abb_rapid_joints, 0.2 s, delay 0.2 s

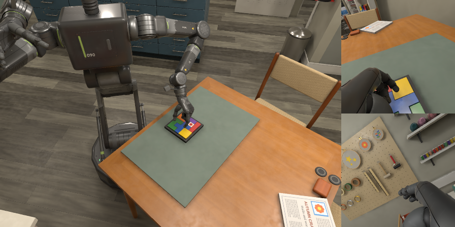R joints 87 35 -32 131 36 -105 120, 441 -133 1396, 72 64 -27, 70 -69 18, 96, tips 15 -12 123, 21 106 124, 4 106 125, -13 107 122, -28 104 102. L joints -51 62 4 132 -5 -44 109, 277 344 804, 26 -33 -91, -80 -60 0, 35, tips 15 -12 124, 15 -81 125, 6 -43 72, -10 -40 63, -22 -39 58. Torso joints 327. Base. Camera 1045 157 1751, -66 12 -74, 18 98 0
T_ROB_R: MoveAbsJ [87.0,34.6,-31.8,130.6,36.0,-105.4,120.1], vmax, fine, tool0;
T_ROB_R: g_MoveTo 96.0;
T_ROB_R: Set_thumb [14.9,-12.0,123.1];
T_ROB_R: Set_index [21.1,105.6,124.2];
T_ROB_R: Set_middle [3.9,106.3,125.3];
T_ROB_R: Set_ring [-12.6,106.7,121.6];
T_ROB_R: Set_little [-28.2,104.4,102.2];
T_ROB_L: MoveAbsJ [-50.9,62.3,4.2,131.8,-4.6,-44.3,109.1], vmax, fine, tool0;
T_ROB_L: g_MoveTo 35.3;
T_ROB_L: Set_thumb [15.0,-12.1,124.2];
T_ROB_L: Set_index [14.7,-81.4,125.4];
T_ROB_L: Set_middle [6.2,-43.3,71.7];
T_ROB_L: Set_ring [-9.8,-40.3,63.0];
T_ROB_L: Set_little [-21.7,-39.4,57.6];
Set_torso [327.0];
Set_base [0.0,0.0,0.0];

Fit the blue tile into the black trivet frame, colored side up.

T_ROB_R: MoveAbsJ [87.2,34.5,-31.8,130.5,36.1,-105.5,120.1], vmax, fine, tool0;
T_ROB_L: MoveAbsJ [-68.7,55.7,32.4,132.7,23.3,-30.5,81.9], vmax, fine, tool0;
T_ROB_L: g_MoveTo 52.8;
T_ROB_L: Set_thumb [15.0,0.1,124.2];
T_ROB_L: Set_index [14.7,-93.7,125.4];
T_ROB_L: Set_middle [6.2,-43.3,73.7];
T_ROB_L: Set_ring [-9.8,-40.2,65.7];
T_ROB_L: Set_little [-21.6,-39.5,59.4];
Set_base [-0.2,0.0,0.0];
